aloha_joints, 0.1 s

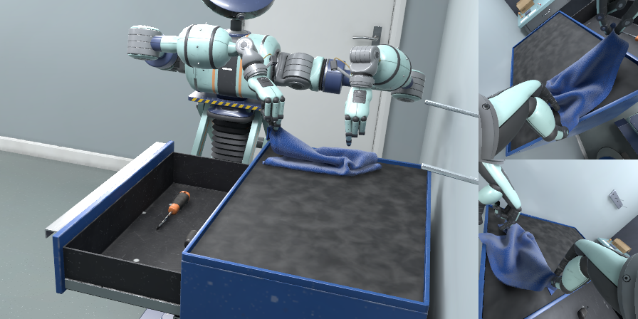R joints 108 -4 -88 86 -106 61 -124, 480 248 258, 6 13 -99, 71 69 13, 0, tips 16 37 123, 17 54 124, 7 45 62, -10 43 55. L joints 129 93 -102 122 89 -96 33, 378 442 228, -26 -1 -97, -96 -10 26, 23, tips 15 -20 124, 15 -73 126, 6 -43 74, -10 -40 66. Torso joints 322. Camera 1979 574 779, -89 -25 -38, -29 96 6
[2.256, 1.630, -1.783, 2.130, 1.556, -1.668, 0.584, 0.24, 0.015, -0.020, 0.124, 0.015, -0.073, 0.126, 0.006, -0.043, 0.074, -0.010, -0.040, 0.066, 1.892, -0.071, -1.532, 1.500, -1.846, 1.066, -2.169, 0.00, 0.016, 0.037, 0.123, 0.017, 0.054, 0.124, 0.007, 0.045, 0.062, -0.010, 0.043, 0.055, 0.322]

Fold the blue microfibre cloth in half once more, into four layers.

[2.232, 1.643, -1.796, 2.142, 1.535, -1.638, 0.585, 0.24, 0.015, -0.020, 0.124, 0.015, -0.073, 0.126, 0.006, -0.044, 0.074, -0.010, -0.041, 0.066, 1.891, -0.071, -1.532, 1.499, -1.846, 1.066, -2.170, 0.00, 0.017, 0.054, 0.117, 0.019, 0.038, 0.117, 0.007, 0.044, 0.063, -0.010, 0.043, 0.056, 0.322]
